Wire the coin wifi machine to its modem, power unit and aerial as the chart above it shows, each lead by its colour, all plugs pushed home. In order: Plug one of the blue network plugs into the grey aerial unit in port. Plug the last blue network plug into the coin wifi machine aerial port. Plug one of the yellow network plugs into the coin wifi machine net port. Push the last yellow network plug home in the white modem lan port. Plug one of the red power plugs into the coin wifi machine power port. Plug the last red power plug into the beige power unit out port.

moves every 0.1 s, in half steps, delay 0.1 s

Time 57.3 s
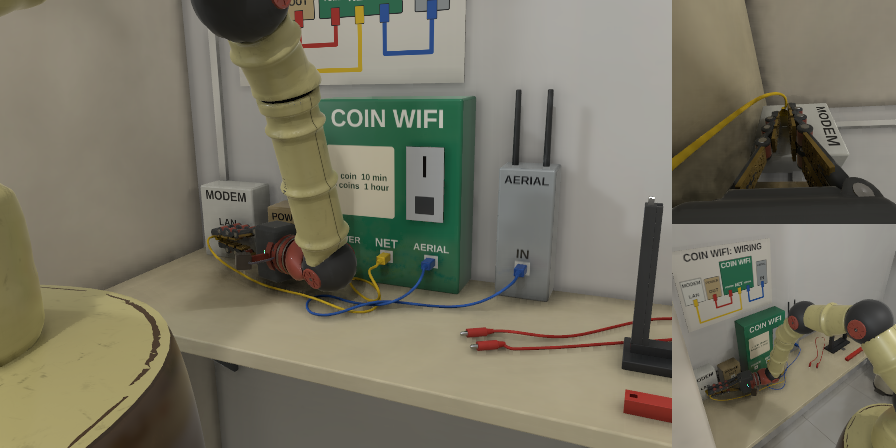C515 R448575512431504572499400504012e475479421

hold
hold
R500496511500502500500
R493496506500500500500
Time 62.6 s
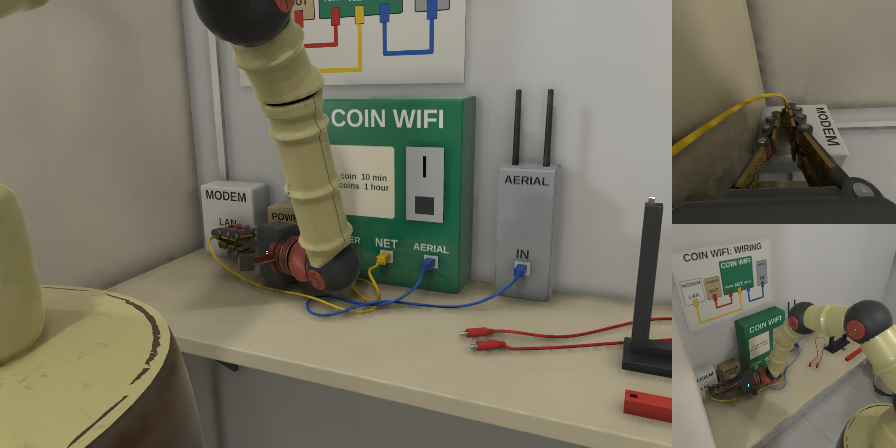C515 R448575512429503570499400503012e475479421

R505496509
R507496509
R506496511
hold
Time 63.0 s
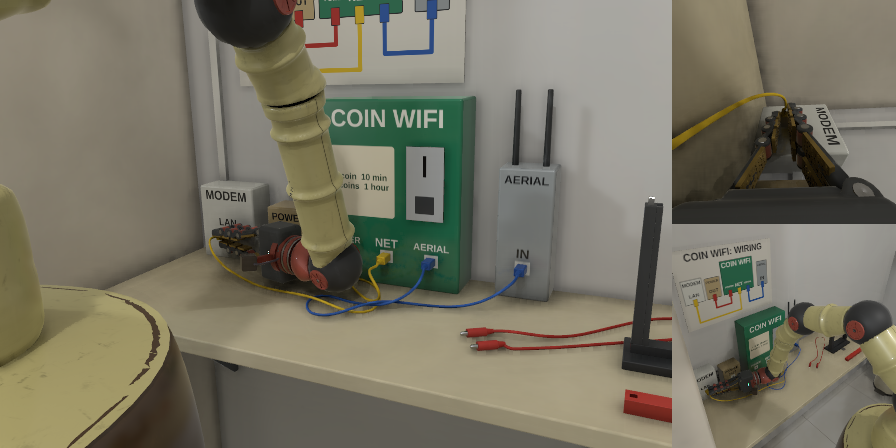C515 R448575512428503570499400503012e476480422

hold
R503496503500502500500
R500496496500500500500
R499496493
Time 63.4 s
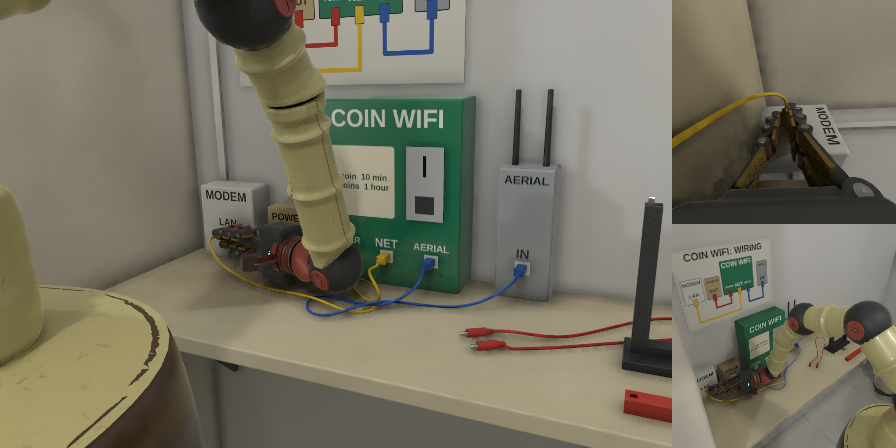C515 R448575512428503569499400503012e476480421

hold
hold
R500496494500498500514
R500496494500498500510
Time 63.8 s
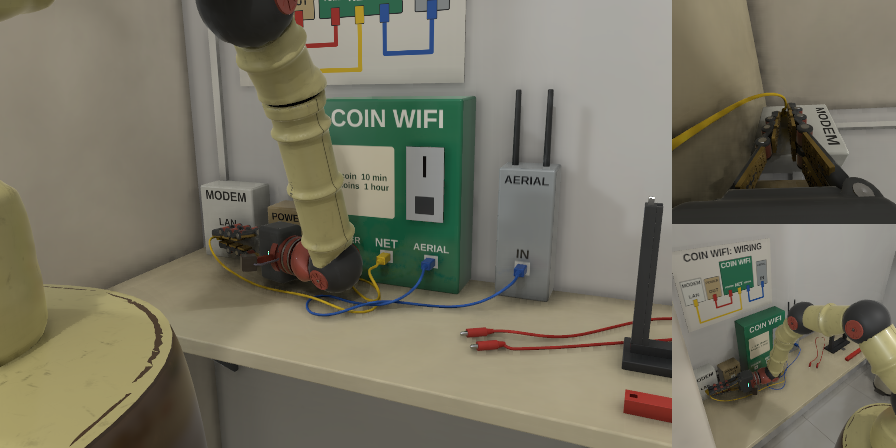C515 R448575512428503570499400503012e476479421

hold
hold
hold
hold
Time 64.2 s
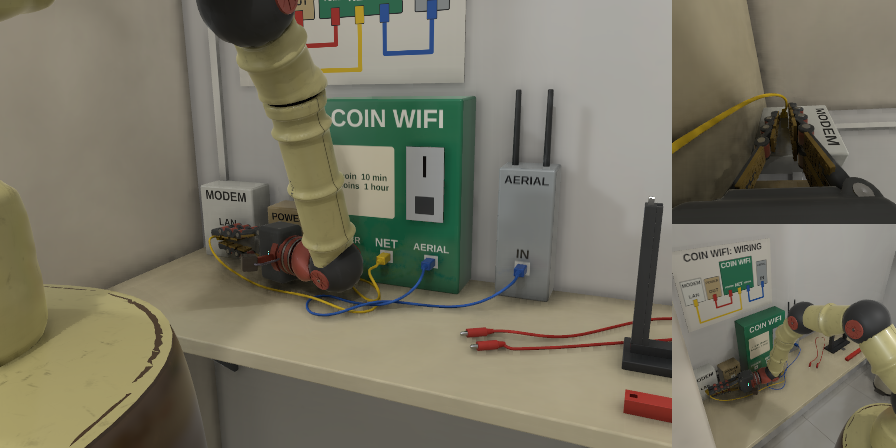C515 R448575511428503569499400503018e476479421

hold
hold
R511494489
R530490467
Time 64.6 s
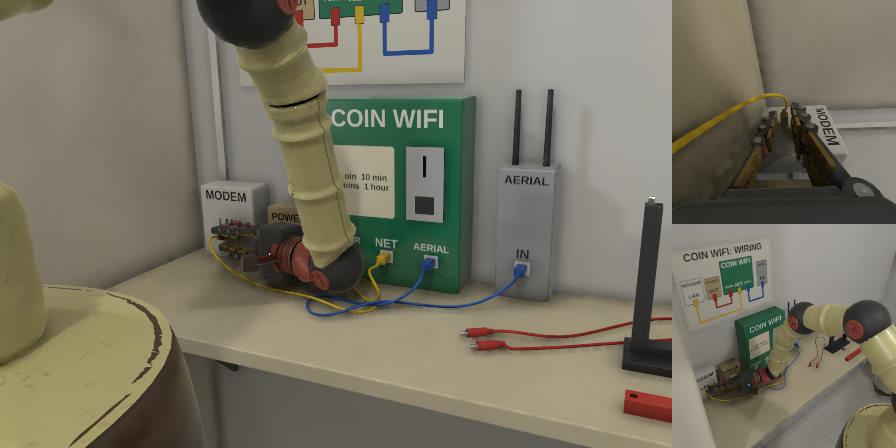C515 R448575511428503569499400503022e476480421

R550480451502498490500
R556468445507494471500
R562460447512488453500
R565466444515484446500
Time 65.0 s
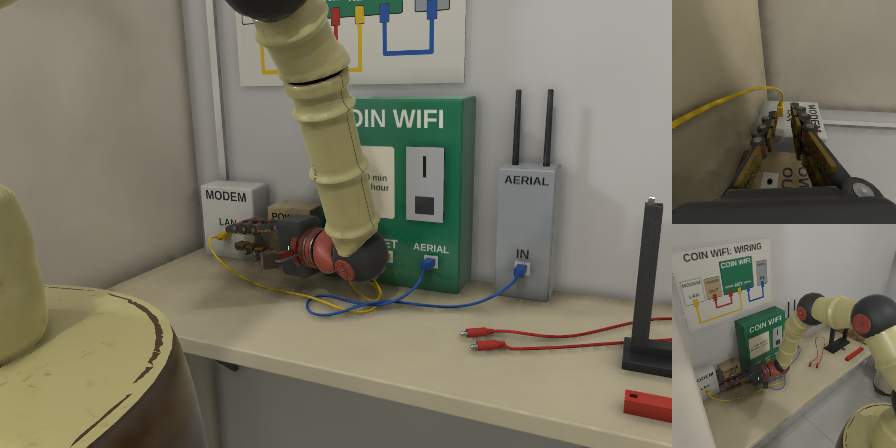C515 R458571502427510568486401500022e482473415

R569476441516480444503
R573482436516478444500
R580482435516476444500
R581484431517472447500
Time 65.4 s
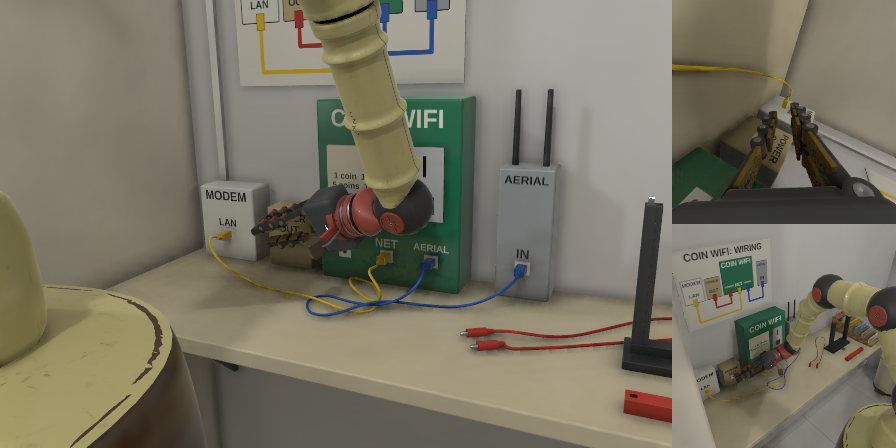C515 R475567488427534559447417482023e488455402

R581486431516470448500
R583488432516468448500
R584488430516464450500
R584490430515462452500
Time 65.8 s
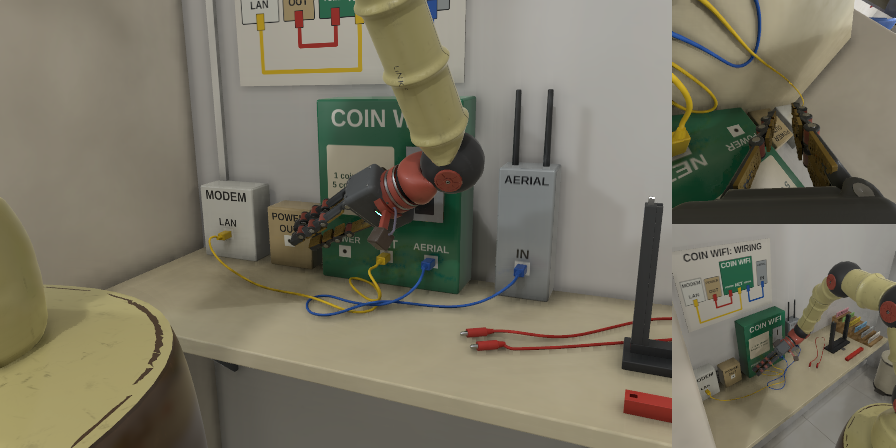C515 R490565475430551550429440462025e491449395

R584492430516460455500
R584494430515458457500
R584496430513456458500
R582498429511456457500
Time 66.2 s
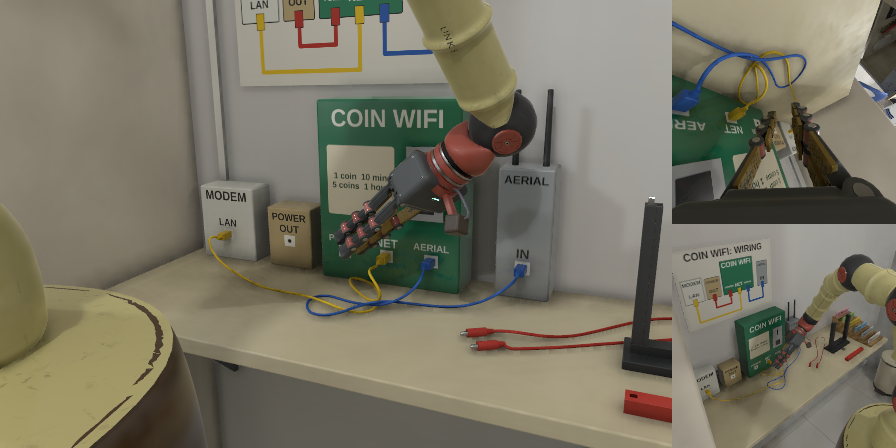C515 R510564459437568536431471434025e495443386

R583498432510454459500
R581498433509450462500
R577500436508448464500
R575502437505448465500
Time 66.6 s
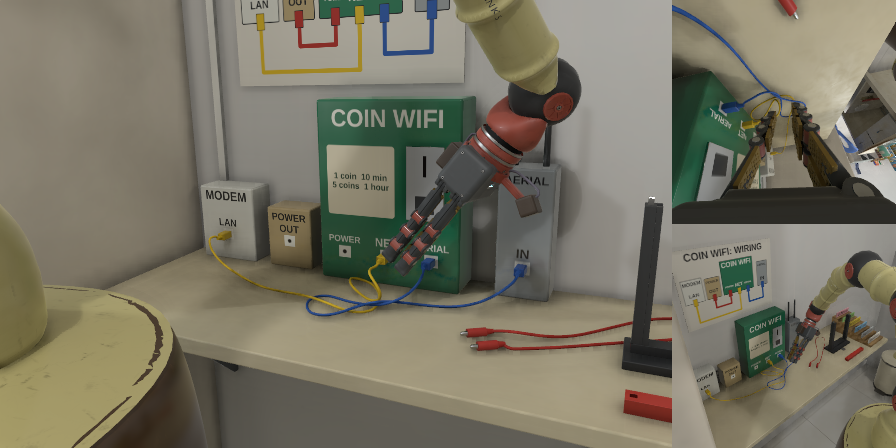C515 R525564447445580524449491414025e497441383

R569504439504448467500
R565506444501446470500
R558510452499446471500
R548510461497450475500
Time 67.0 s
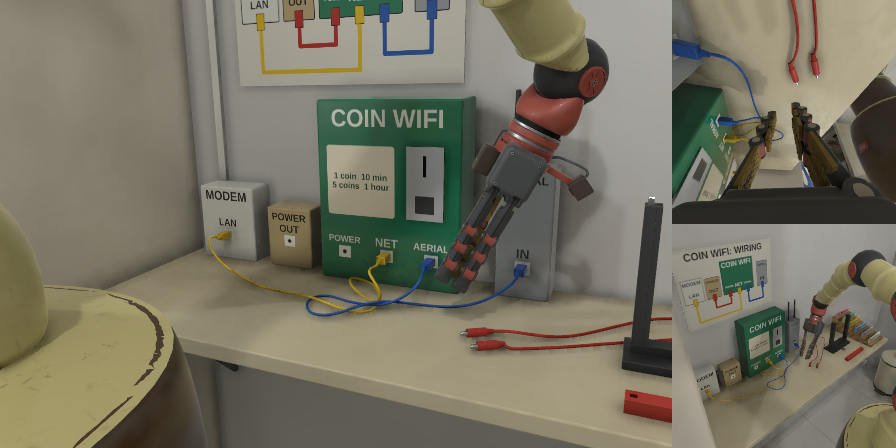C515 R539566435457590509483501401025e499441381

R533512470497460480500
R521514480497470486500
R510510491497480490500
R503504497
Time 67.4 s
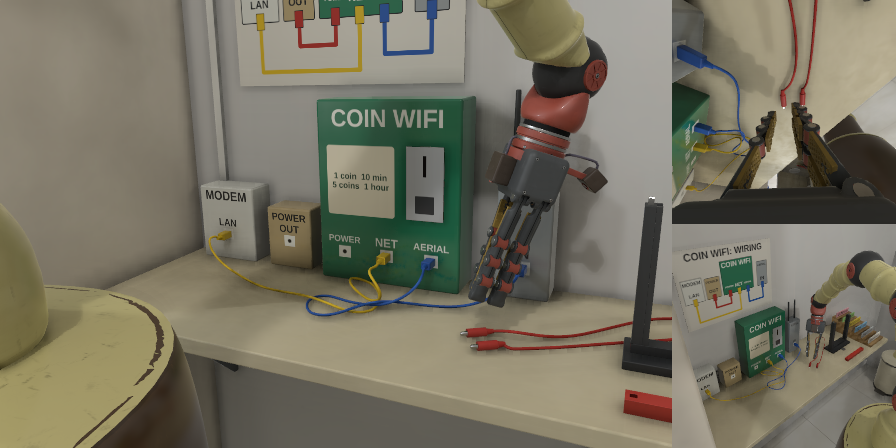C515 R546570429468595497511500401025e499442382

hold
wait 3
R496496499
hold
R496496499
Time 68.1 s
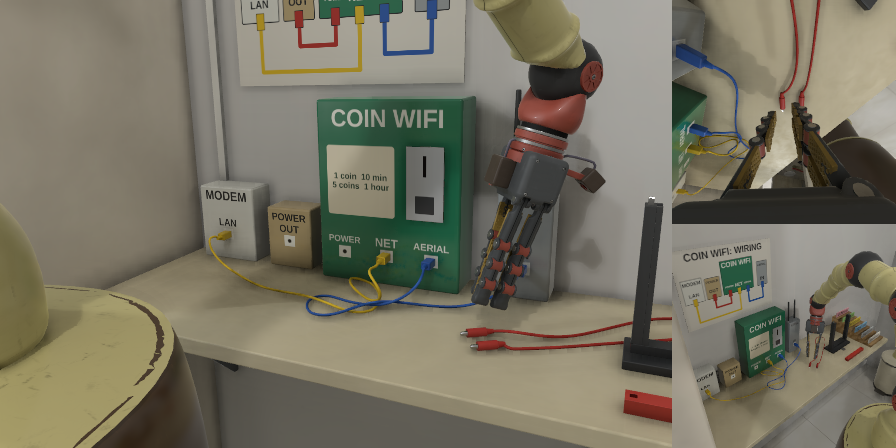C515 R546570429469595496512500401025e499442382

R496496499
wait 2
R498500499500502496508
R498504499499504491500
R498504499500504489500
R499506497501504487500
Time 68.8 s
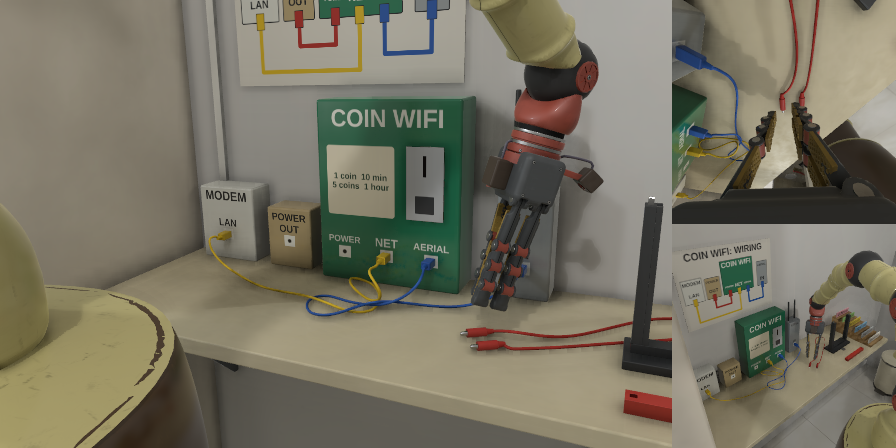C515 R546571429472596496510499400025e497441382

R501514498501508481500
R501522498503510475500
R498526499503510477500
R498526499501508481500
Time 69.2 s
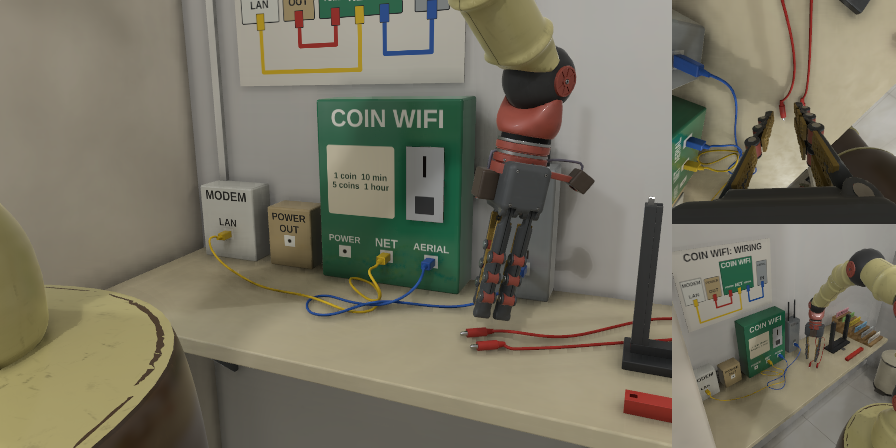C515 R547575429486599499504500400033e492438381

R498526499
R499524497
R499518497
R498510499
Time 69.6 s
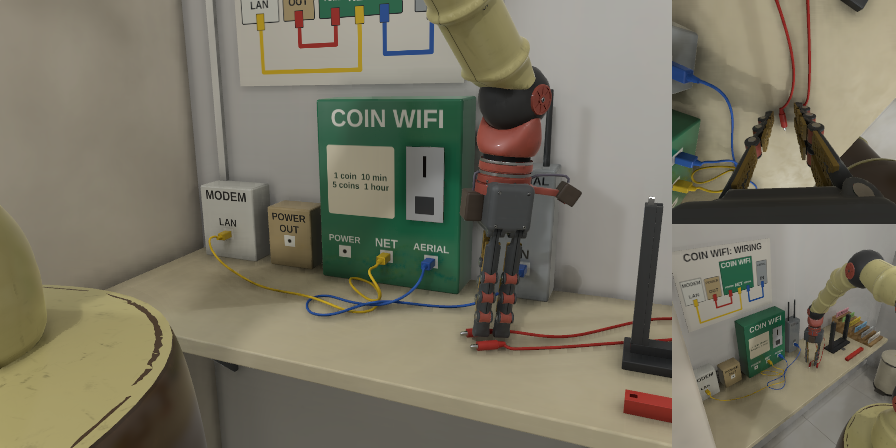C515 R547581429491600499501499400033e492440382

R498506499
R496504499
hold
hold
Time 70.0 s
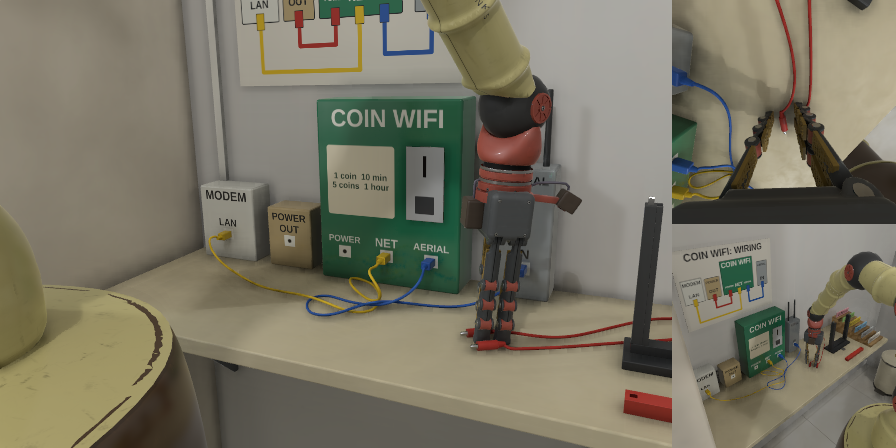C515 R547583429492600499501499400033e493441383

R496502499502500501467
hold
hold
hold
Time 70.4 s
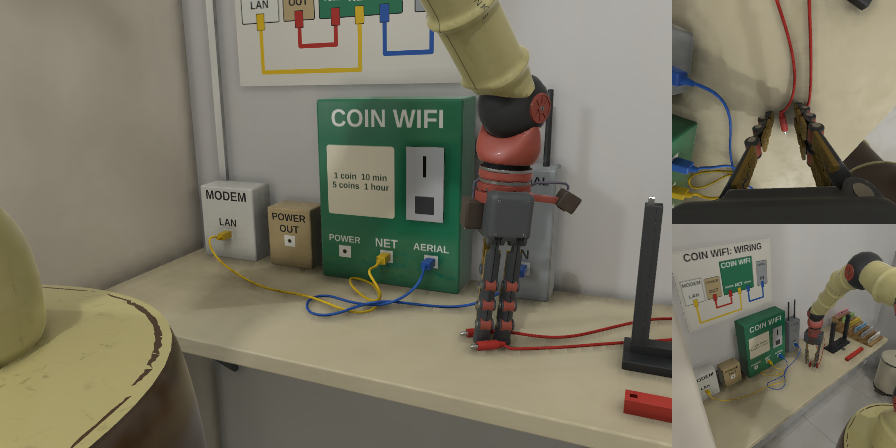C515 R547583429492600499501499400033e492441383

hold
hold
hold
hold
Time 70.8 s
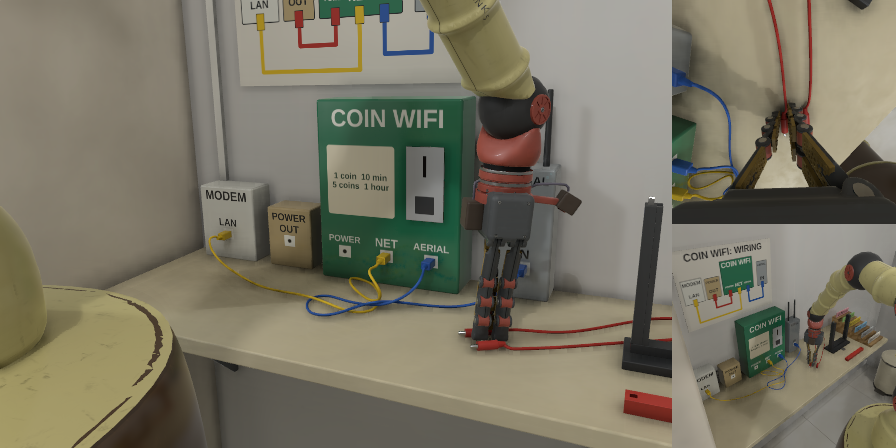C515 R547583429492600499501499400012e493441383

hold
hold
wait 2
R495474502500504500500
R490452504499512497500
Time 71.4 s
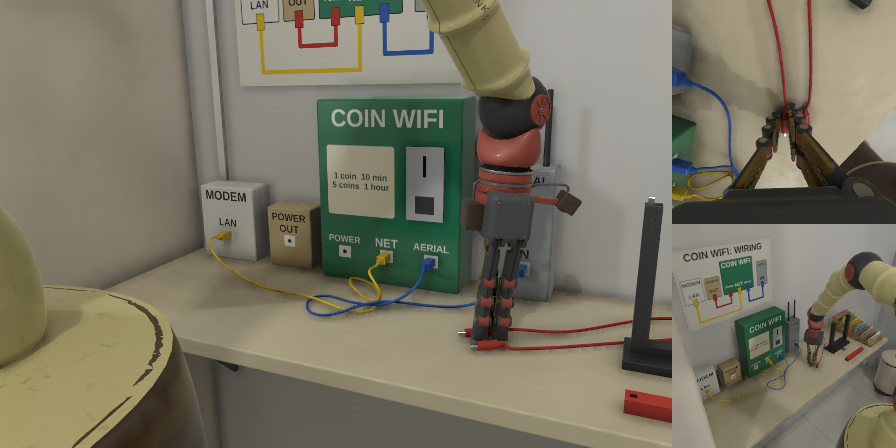C515 R547583429492600500501500400011e492441383

R477446514497530490500
R458460524495548485500
R445472534494558483500
R441478539496560483500
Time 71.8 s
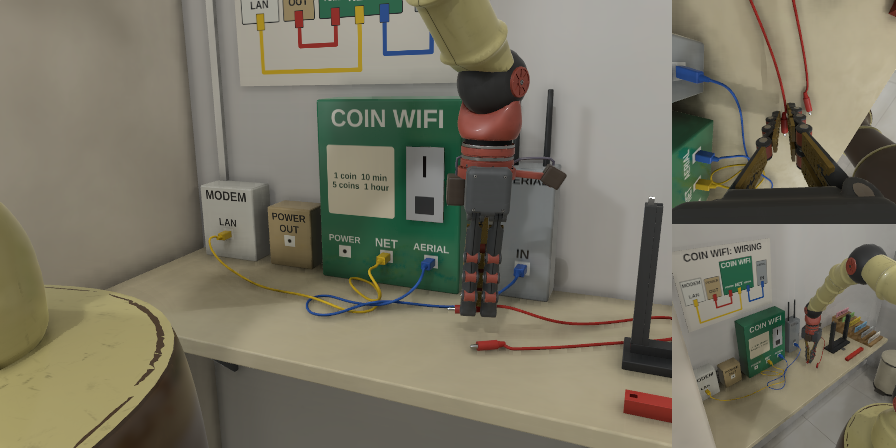C515 R541574433500600498476498403011e483433383

R440484543498560484500
R437486544500560483500
R435488545503560482500
R432488546505560483500
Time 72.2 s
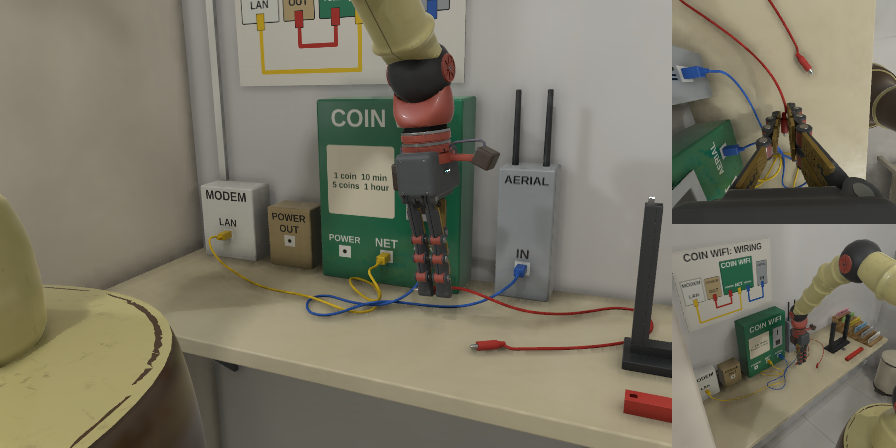C515 R530572441509599495442501419011e475430386

R431490548506560481500
R432492551507560481500
R431496548510560480500
R433494549513558479500
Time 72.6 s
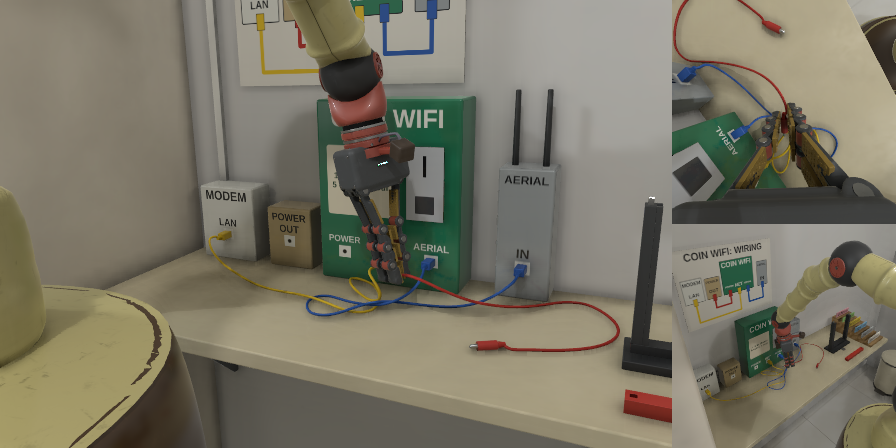C515 R517570451521597492414514450011e464431391

R435496549513558479500
R437498550514558480500
R441500550517558479500
R445502545518556477500
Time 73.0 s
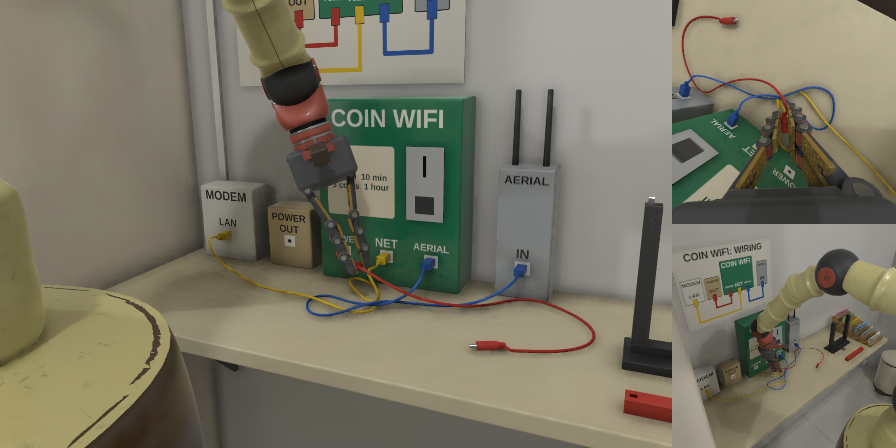C515 R503570462532594489405531490011e454434397

R455500542519550480500
R466504536518544481500
R480504529514534486500
R489506522510524491500
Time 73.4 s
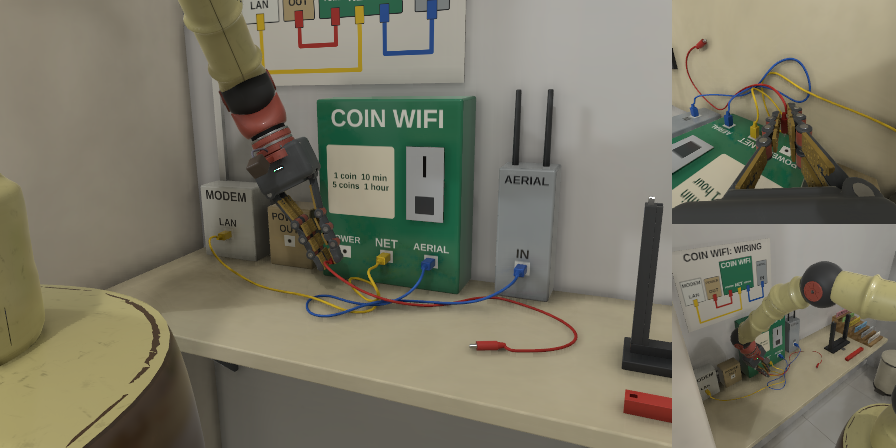C515 R493571472543589486416545532011e446441404

R497502512507512494500
Re498522506
hold
hold
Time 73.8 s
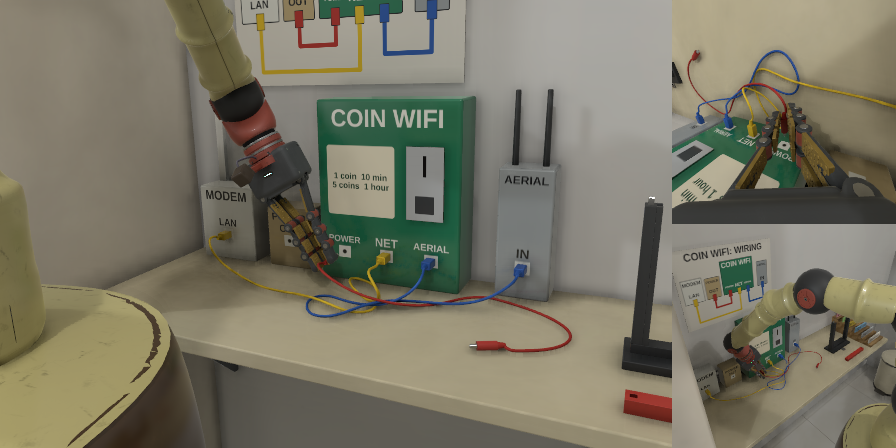C515 R492573474545588485421547540011e445443405

hold
hold
hold
hold
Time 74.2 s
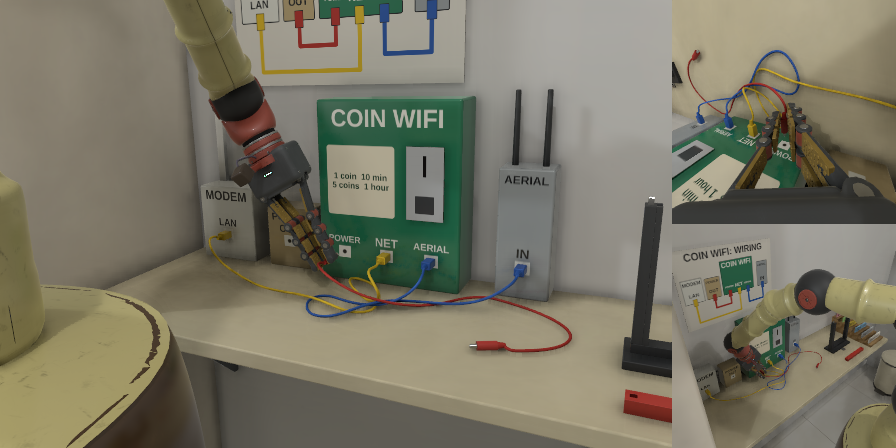C515 R492572475545588486421547540011e445444405

R503496497
R504496495
hold
hold
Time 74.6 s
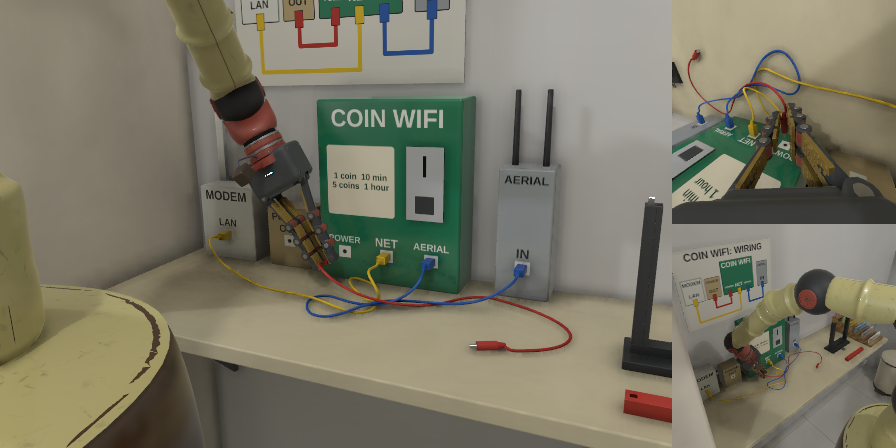C515 R493572474545588486421547540011e445443405

hold
R502498501
R505498504500502500500
R506498507
R508496507
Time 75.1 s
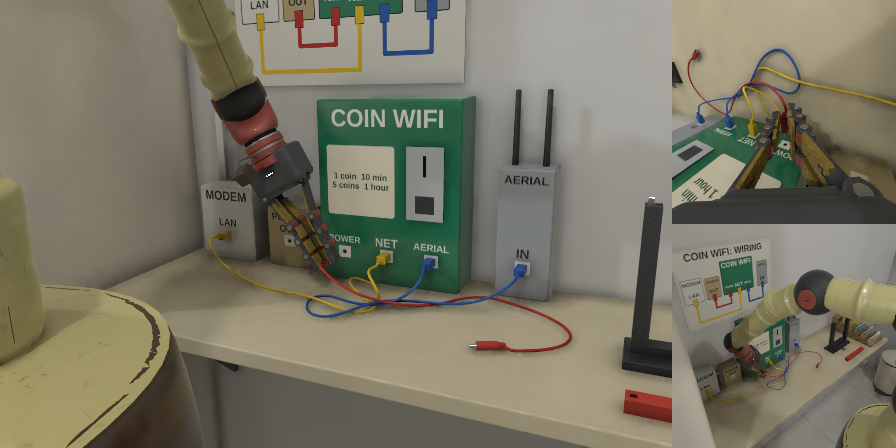C515 R493573475545588485421547540011e446444405

R508496507
R506496507
R505496509
R506496507
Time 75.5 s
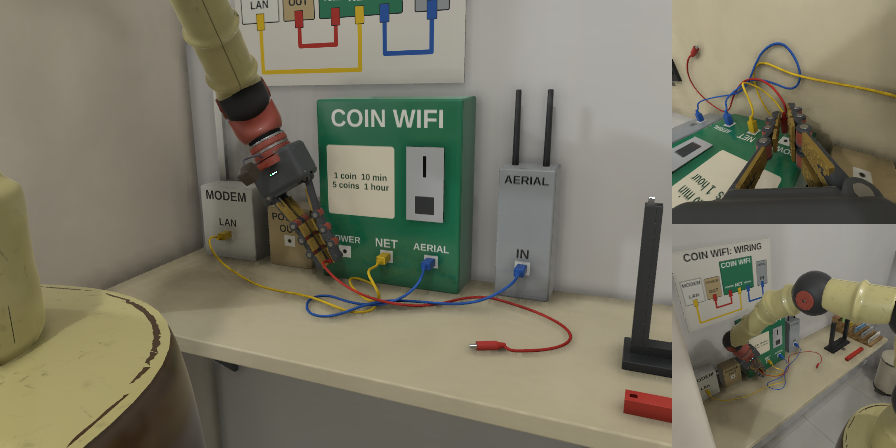C515 R494573477545588485421547540011e446445407

R505498504
R503498503
R503496503
R505496504
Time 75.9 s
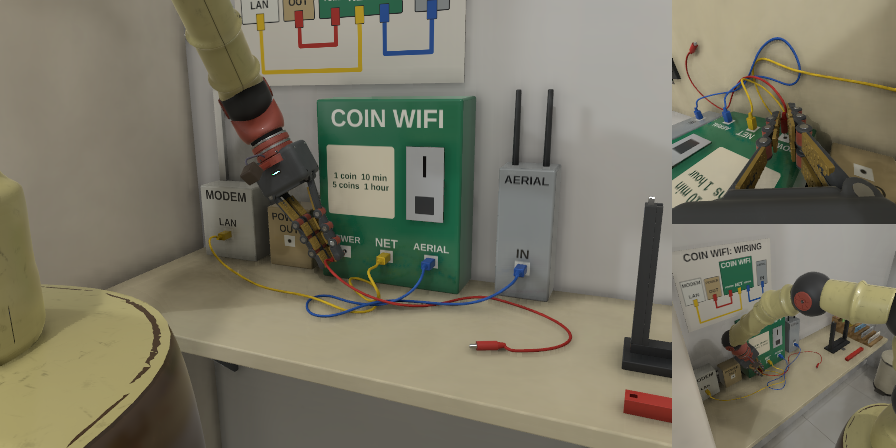C515 R495573479545588485421547540011e447446408

R505496504
R505496504
R505494504
R505494504
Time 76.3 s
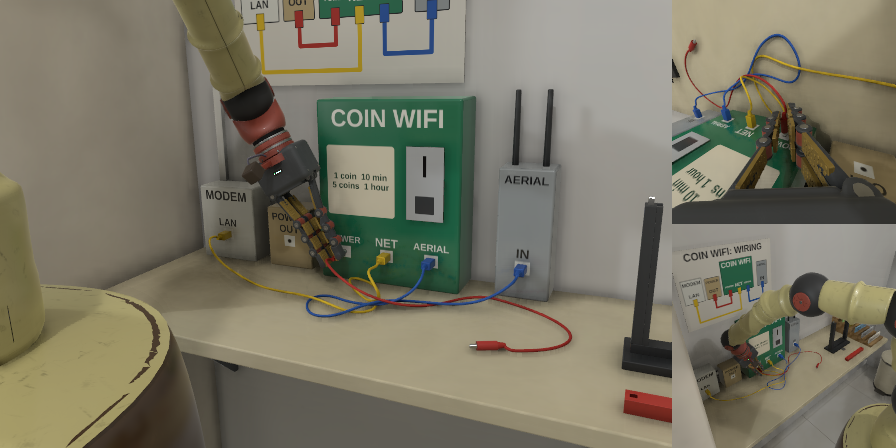C515 R495573480545588485421547540011e447446409

R505496504
R505496504
hold
hold
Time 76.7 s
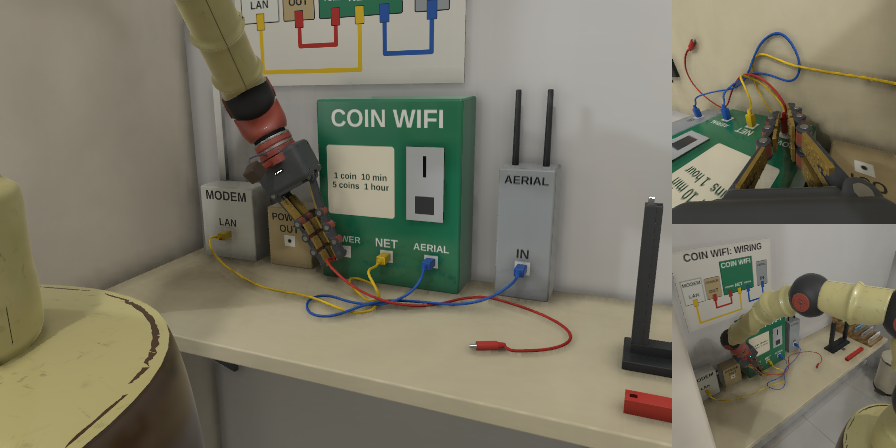C515 R496573480544588485421547540011e447447409

R507496505
R509496510
R508496512
R510496513
R509496510
